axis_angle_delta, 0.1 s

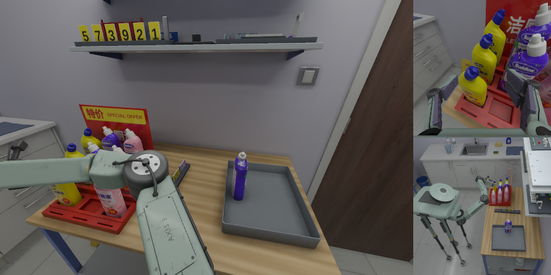R 449 695 211, 70 47 -55, 55 -83 0, 95. Base. Camera 241 34 557, 83 33 -46, 37 -93 0

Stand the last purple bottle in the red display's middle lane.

position: 1.4 -4.7 2.9; rotation: -0.08 0.01 1.00 7.8
